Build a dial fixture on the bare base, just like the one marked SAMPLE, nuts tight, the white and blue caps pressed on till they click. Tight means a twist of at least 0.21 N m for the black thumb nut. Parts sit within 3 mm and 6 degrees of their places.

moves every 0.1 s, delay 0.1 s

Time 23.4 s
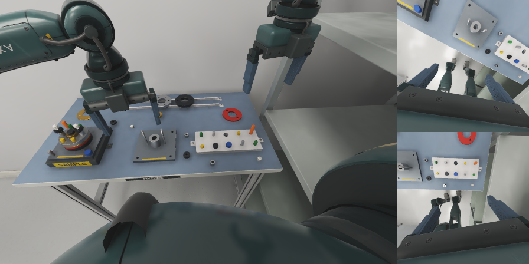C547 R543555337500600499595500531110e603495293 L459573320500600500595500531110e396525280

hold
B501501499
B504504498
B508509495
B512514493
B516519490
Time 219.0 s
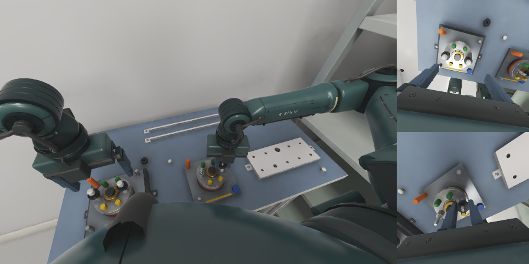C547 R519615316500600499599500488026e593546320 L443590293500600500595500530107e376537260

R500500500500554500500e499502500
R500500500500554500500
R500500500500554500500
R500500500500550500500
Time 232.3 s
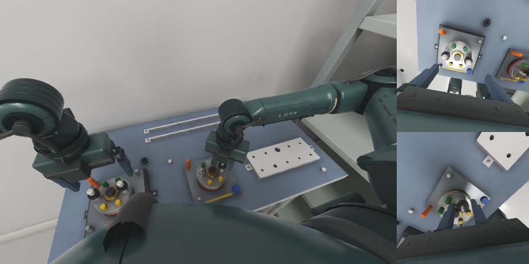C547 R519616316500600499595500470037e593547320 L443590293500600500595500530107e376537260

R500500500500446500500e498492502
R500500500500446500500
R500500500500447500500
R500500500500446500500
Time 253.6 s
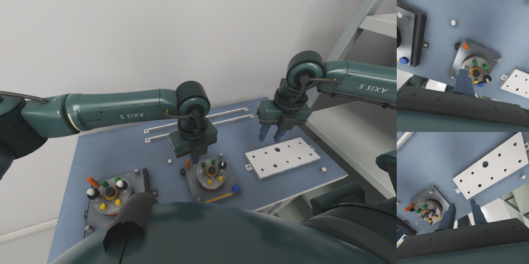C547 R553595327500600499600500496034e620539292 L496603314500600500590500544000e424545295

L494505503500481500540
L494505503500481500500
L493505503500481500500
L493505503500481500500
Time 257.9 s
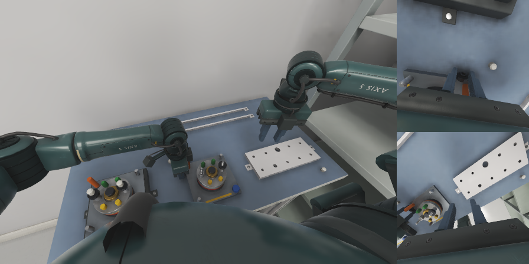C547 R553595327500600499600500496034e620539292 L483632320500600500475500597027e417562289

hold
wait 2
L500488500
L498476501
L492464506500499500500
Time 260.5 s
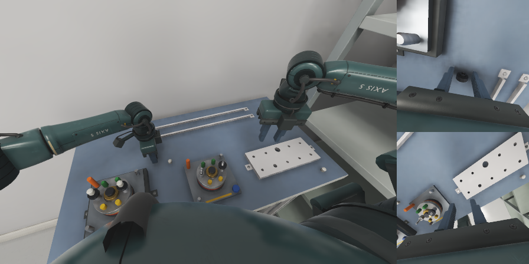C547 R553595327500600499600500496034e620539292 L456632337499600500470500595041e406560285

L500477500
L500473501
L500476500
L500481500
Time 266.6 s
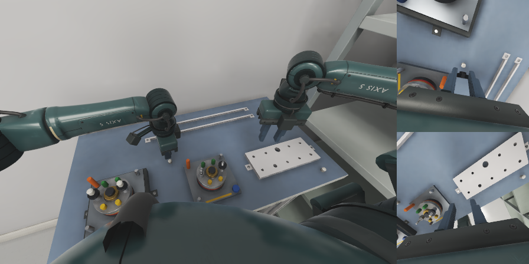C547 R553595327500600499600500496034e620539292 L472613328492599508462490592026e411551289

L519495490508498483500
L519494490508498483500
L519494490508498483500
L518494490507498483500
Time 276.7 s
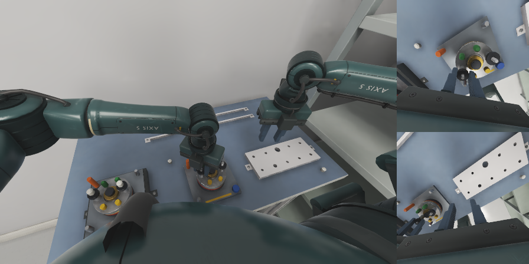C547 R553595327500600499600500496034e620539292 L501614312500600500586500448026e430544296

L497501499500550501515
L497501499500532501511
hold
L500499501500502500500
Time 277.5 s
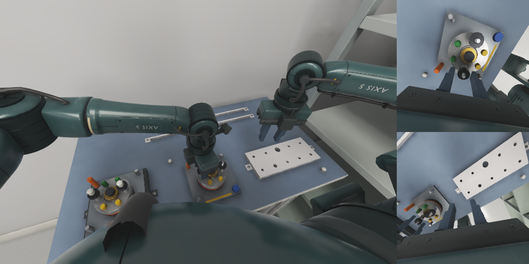C547 R553595327500600499600500496034e620539292 L501614312499600500546500411037e430543296

L500500500500446500500
L500500500500447500500
L500500500500447500500
L500500500500446500500
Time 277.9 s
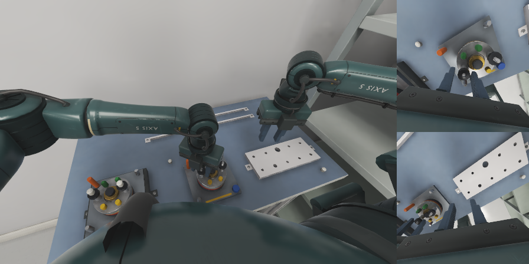C547 R553595327500600499600500496034e620539292 L501614312499600500594501467037e430544296

L500500500500446500500
L500500500500446500500
L500500500500446500500
L500500500500446500500
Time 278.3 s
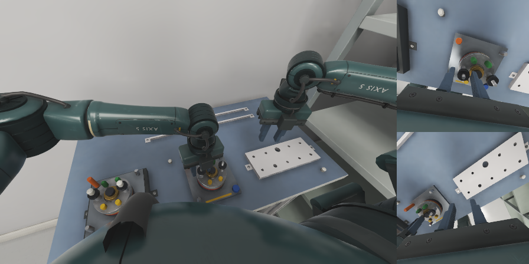C547 R553595327500600499600500496034e620539292 L501614312499600500590501543037e429545296

L500500500500446500500
L500500500500446500500
L500500500500447500500
L500500500500446500500
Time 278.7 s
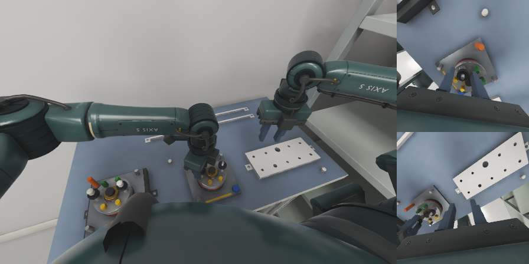C547 R553595327500600499600500496034e620539292 L501614312499600500534500594037e429547296

L500500500500446500500
L500500500500446500500
L500500500500446500500
L500500500500446500500
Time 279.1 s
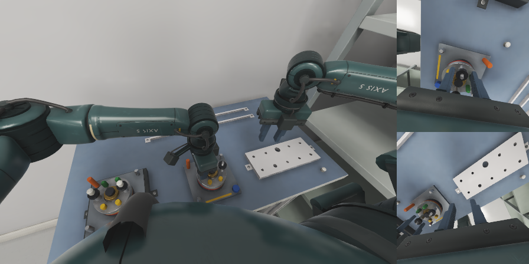C547 R553595327500600499600500496034e620539292 L501614312499600500458500591037e429548295

L500500500500447500500
L500500500500447500500
L500500500500446500500
L500501500500446500500
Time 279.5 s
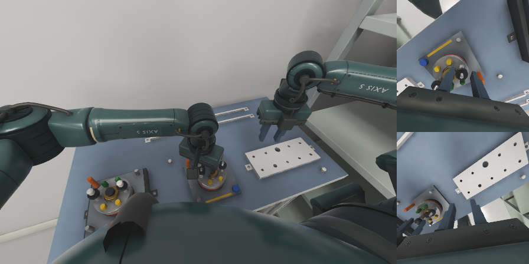C547 R553595327500600499600500496034e620539292 L501614312500600500407500536037e429550295

L500501500500447500500
L500500500500447500500
L500499500500447500500
L500500499500446500500
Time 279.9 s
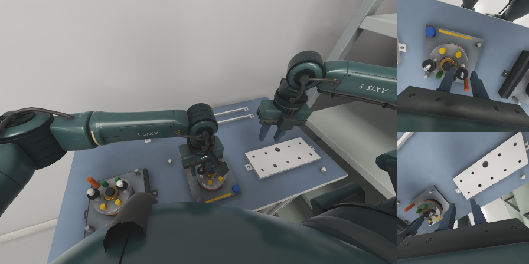C547 R553595327500600499600500496034e620539292 L501615312500600500408500460037e428553295

L500500500500446500500
L500500500500445500500
L500500500500450500500
L500501500499468500500
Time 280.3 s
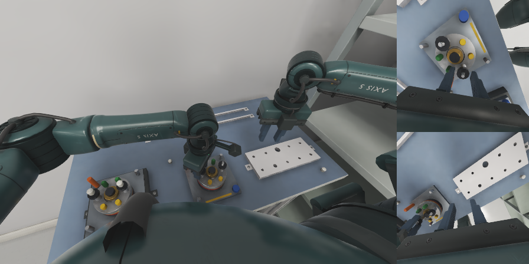C547 R553595327500600499600500496034e620539292 L501614312500600501463500407037e428556294

L500500501500487500500
L500500500
L500500499500500500463
L500500500
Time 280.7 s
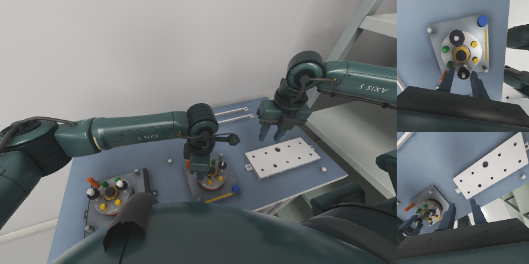C547 R553595327500600499600500496034e620539292 L501615312499600500491500400037e428557294

hold
hold
L500500500500504500500
L500500500500522500500
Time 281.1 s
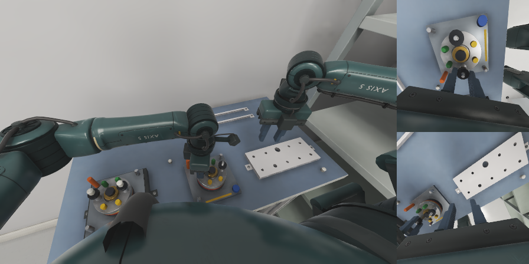C547 R553595327500600499600500496034e620539292 L501615312500600500491500400026e428557294

L500500500500541500500
L500500500500552500500
L500500500500554500500
L500500499500554500500
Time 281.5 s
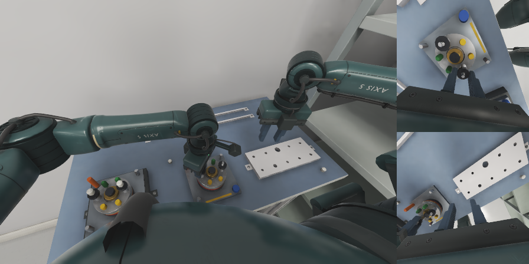C547 R553595327500600499600500496034e620539292 L501615312500600500445500416026e428555294

L500500499500554500500
L499500499500554500500
L499500498500554500500
L498500498500554500500
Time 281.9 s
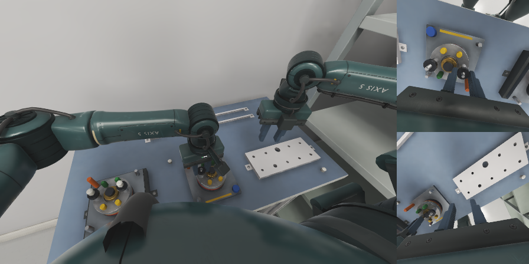C547 R553595327500600499600500496034e620539292 L501615312500600500402499479026e429552295

L498500498500554500500
L498500498500555500500
L497500498500555500500
L497500498500554501500
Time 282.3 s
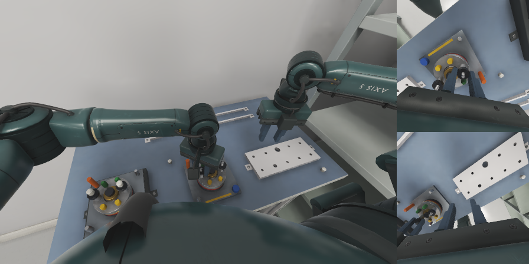C547 R553595327500600499600500496034e620539292 L501615312500600500415500553026e429550295

L496500499500554501500
L496500499500554501500
L496500499500554501500
L495500500501554501500
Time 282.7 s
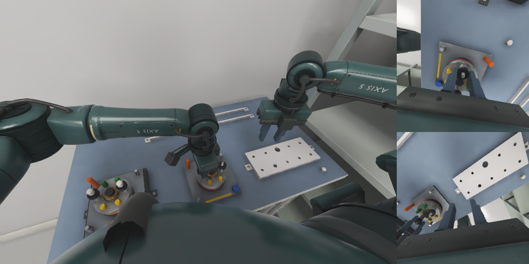C547 R553595327500600499600500496034e619539292 L502615312501600500478500597026e429548295

L495500500501554501500
L495500501501554501500
L496500501501554502500
L496500502501554501500
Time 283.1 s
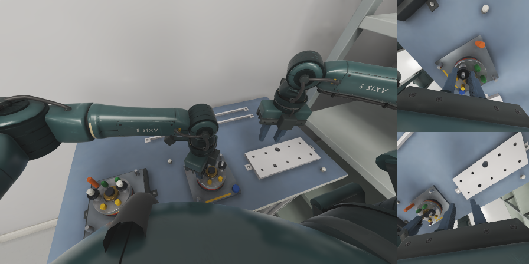C547 R553595327500600499600500496034e619539292 L501615312501600499553500585026e429547296

L496500502501554501500
L496500502501554501500
L497500503501554500500
L497500503501554500500
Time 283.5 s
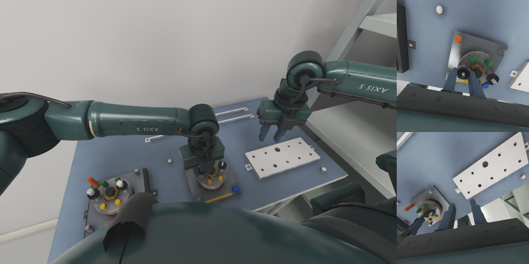C547 R553595327500600499600500496034e620539292 L501615311500600499597500524026e430545296

L498500503501550500500
L498500503501532500500
L499500503501512500500
hold
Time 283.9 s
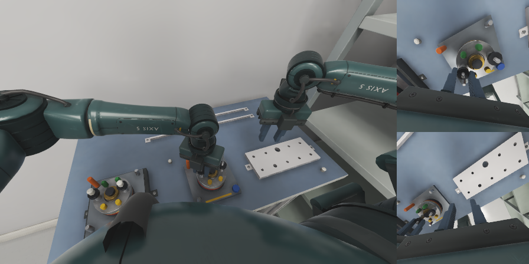C547 R553595327500600499600500496034e620539292 L501615311500600499591500459026e430544296

hold
L499500503501521500500
L499500503501543500500
L499500503501553500500
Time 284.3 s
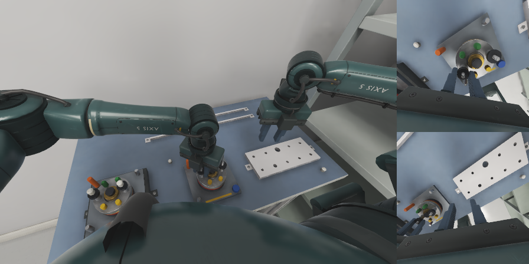C547 R553595327500600499600500496034e620539292 L501615312499600499586500448026e430544296

L500500502501549499500
L500500502501532499500
hold
L500500501501502500500
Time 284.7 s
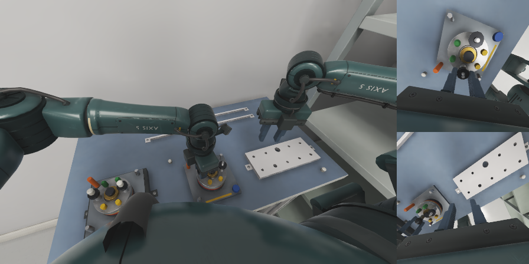C547 R553595327500600499600500496034e620539292 L501615312500600499537500407026e430543296

hold
L500500501501500500515
L500500501501500500511
hold
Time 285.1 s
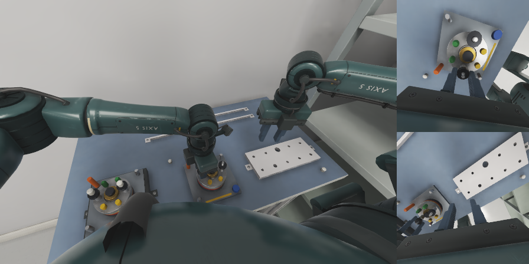C547 R553595327500600499600500496034e620539292 L501615312500600500535500406031e430543296

hold
L500500500500496500500
L500500500500478500500
L500500500500459500500
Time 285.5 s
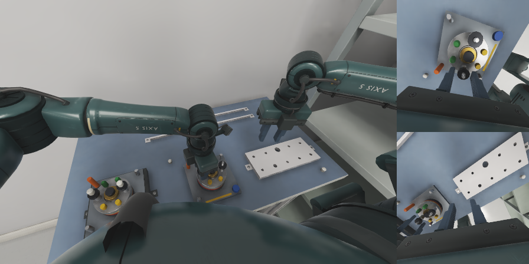C547 R553595327500600499600500496034e620539292 L501615312500600500537501407037e430543296

L500500500500448500500
L500500500500446500500
L500500500500446500500
L500500500500446499500
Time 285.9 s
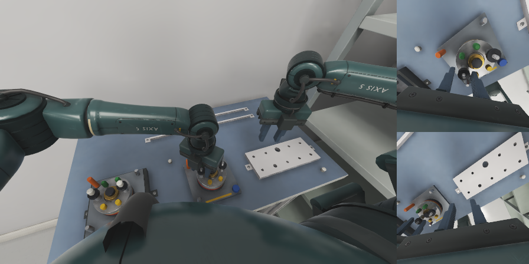C547 R553595327500600499600500496034e620539292 L501615312499600500591501458037e430544296

L500500500500446499500
L500500500500446500500
L500500500499446500500
L500500500500446500500
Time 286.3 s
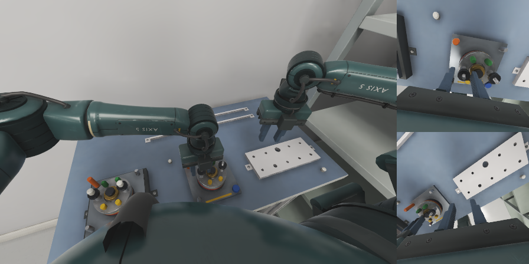C547 R553595327500600499600500496034e620539292 L501615312499600500594501534037e429545296

L500500500500446500500
L500500500500446500500
L500500500500446500500
L500500500500446500500
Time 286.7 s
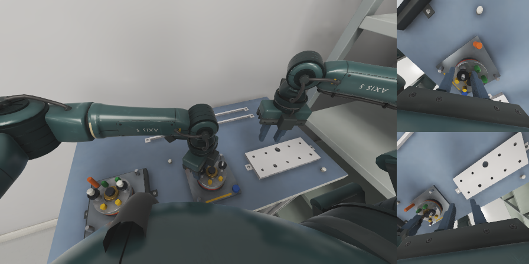C547 R553595327500600499600500496034e620539292 L501615312499600500543500590037e429546296

L500500500500447500500
L500500500500446500500
L500500500500446500500
L500500500500446500500
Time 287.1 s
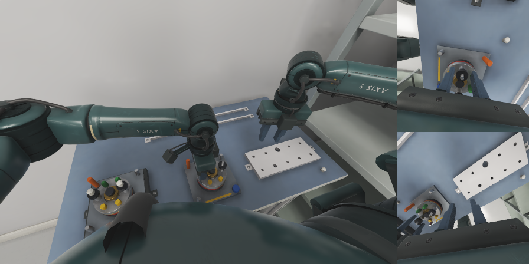C547 R553595327500600499600500496034e620539292 L501615312499600500468500595037e429548295

L500500500500446500500
L500500500500447500500
L500500500500447500500
L500500500500446500500e501502500
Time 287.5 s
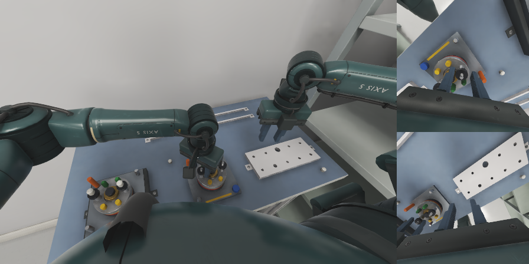C547 R553595327500600499600500496034e620539292 L501615312499600500411499545037e429550295

L500500500500446500500
L500500500500446500500
L500500500500446500500
L500500500500446500500
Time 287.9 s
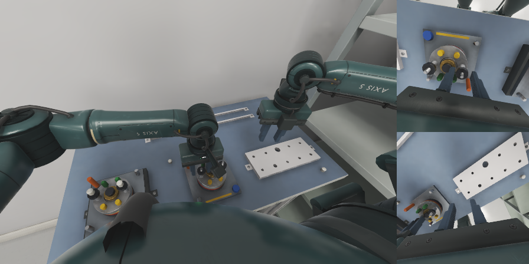C547 R553595327500600499600500496034e620539292 L501615312500600500405500469037e428551295

L500500500500446500500
L500501500500446500500
L500501500500446500500
L500500500500450500500
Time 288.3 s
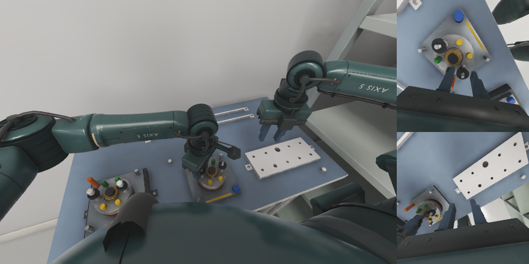C547 R553595327500600499600500496034e620539292 L501615312500600500454500411037e428554294

L500499500500467500500
L500500500
L500500500500498500500
L500500500500500500463
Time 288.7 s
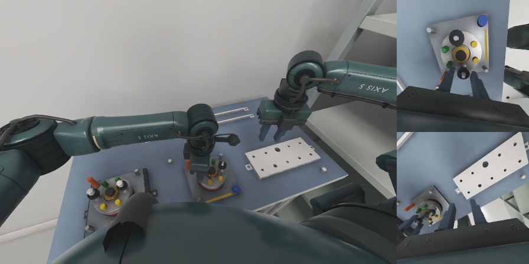C547 R553595327500600499600500496034e620539292 L501615312499600500491500400037e428556294

L500500500
hold
hold
L500500500500504500500
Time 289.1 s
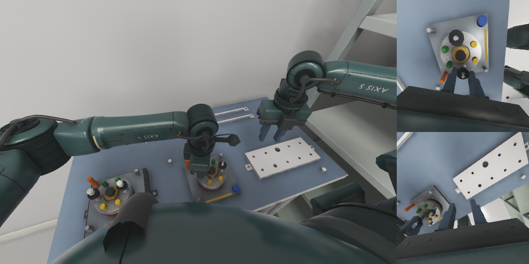C547 R553595327500600499600500496034e620539292 L501615312499600500491500400027e428556294

L500500500500522500500
L500500500500541500500
L500500500500552500500
L500500500500554500500
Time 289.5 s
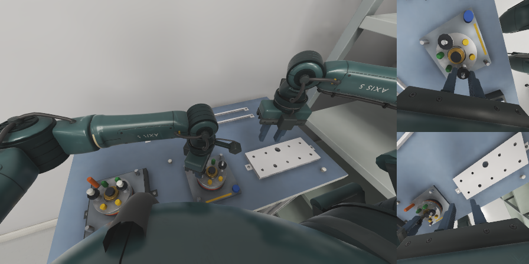C547 R553595327500600499600500496034e620539292 L501615312500600500454500411026e428555294

L500500499500554500500
L500500499500555500500
L499500499500554500500
L499500498500554500500
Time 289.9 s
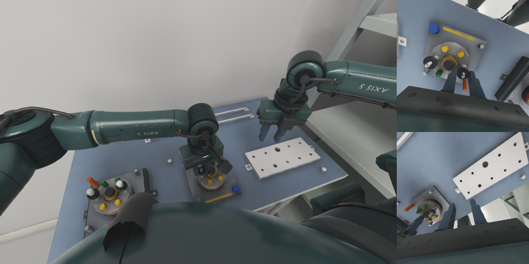C547 R553595327500600499600500496034e620539292 L501615312500600500405500470026e429552295

L498500498500554500500
L498500498500554500500
L498500498500555500500
L497500498500554501500
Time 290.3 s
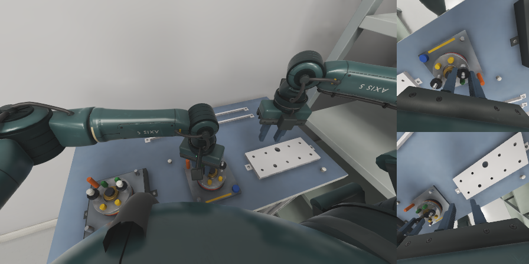C547 R553595327500600499600500496034e620539292 L501615312500600500411500545026e429550295

L497500498500554501500
L496500499500554501500
L496500499500554501500
L496500499500554501500
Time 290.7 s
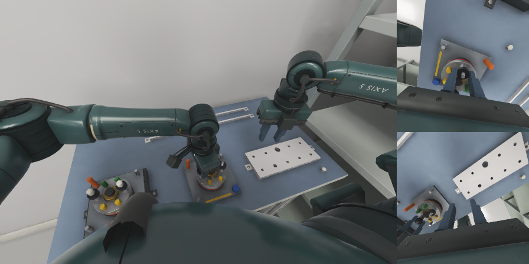C547 R553595327500600499600500496034e619539292 L502615312501600500468500595026e429548295

L495500500501554501500
L495500500501554501500
L495500501501554501500
L496500501501553501500
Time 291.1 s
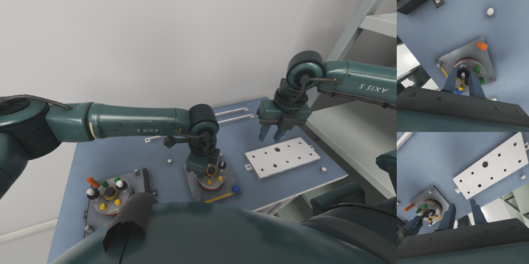C547 R553595327500600499600500496034e619539292 L501615312501600500544500590026e429546296

L496500502501554501500
L496500502501554501500
L496500502501554501500
L497500503501553500500
